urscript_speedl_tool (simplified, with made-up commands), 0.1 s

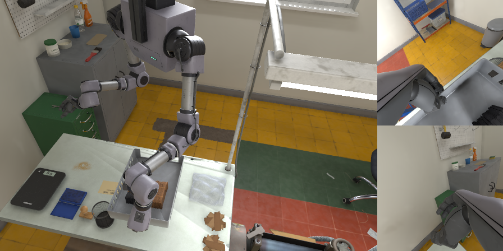R -628 905 1041, -69 66 -28, -37 0 93, 40, tips 15 20 124, 23 74 125, 5 74 125, -13 75 122, -34 75 109. L -157 986 493, 0 91 41, 29 -39 87, 0, tips 16 -40 123, 21 -54 125, 5 -54 126, -11 -50 122, -28 -49 109. Base. Camera 1890, 3 68 73, 100 -5 0

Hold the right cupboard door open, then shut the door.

right: speedl(in_tool([0.000, 0.000, 0.000, 0.00, 0.00, 0.00]), a=5)
right: rq_move(151)
right: set_thumb([0.000, 0.000, 0.000])
right: set_index([0.000, 0.000, 0.000])
right: set_middle([0.000, 0.000, 0.000])
right: set_ring([0.000, 0.000, 0.000])
right: set_little([0.000, 0.000, 0.000])
left: speedl(in_tool([0.004, 0.001, 0.000, -0.03, -0.03, -0.01]), a=5)
left: rq_move(255)
left: set_thumb([0.000, 0.000, 0.000])
left: set_index([0.000, 0.000, 0.000])
left: set_middle([0.000, 0.000, 0.000])
left: set_ring([0.000, 0.000, 0.000])
left: set_little([0.000, 0.000, 0.000])
set_base([-0.053, -0.065, -0.08])
